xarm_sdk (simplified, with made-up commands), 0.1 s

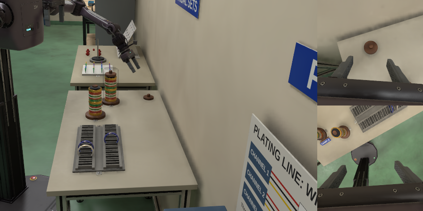R 349 -140 548, 0 0 -100, 0 -100 0, 110. L 541 473 176, 57 -2 -82, -2 -100 1, 76. Base. Camera 1223 -1625 858, -22 89 -39, 96 26 5
right.set_servo_cartesian([349.5, -139.9, 547.7, 179.9, 0.1, 0.0])
right.set_gripper_position(850)
left.set_servo_cartesian([541.3, 472.6, 176.0, 179.6, -34.7, -0.9])
left.set_gripper_position(590)
base.move(0.0, 0.0, 0.0)

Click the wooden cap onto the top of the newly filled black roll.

right.set_servo_cartesian([348.4, -141.0, 547.9, 180.0, 0.1, 0.0])
left.set_servo_cartesian([569.4, 469.0, 137.5, 180.0, -35.0, -1.0])
left.set_gripper_position(479)
base.move(0.1, -0.1, 0.0)
